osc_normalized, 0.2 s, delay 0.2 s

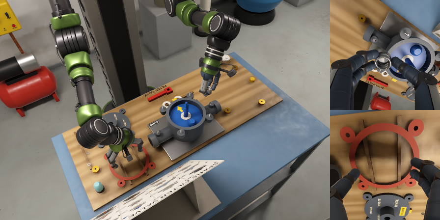R 598 -270 68, 0 0 -100, 0 -100 0, 90, tips 0 -54 146, 12 53 147, -12 53 147. L 593 94 209, 1 1 -100, 44 -90 0, 22, tips 0 19 145, 12 -19 146, -12 -22 147. Base. Camera 1060 -338 903, -54 28 -79, 52 86 -5

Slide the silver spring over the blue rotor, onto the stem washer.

[0.000, -0.003, -0.001, 0.000, 0.000, 0.000, -0.44, 0.000, 0.000, 0.000, 0.000, 0.000, 0.000, 0.000, 0.000, 0.000, -0.011, -0.175, -0.023, 0.006, 0.000, -0.053, 0.89, 0.000, 0.000, 0.000, 0.000, 0.000, 0.000, 0.000, 0.000, 0.000, 0.000, 0.000, 0.000]
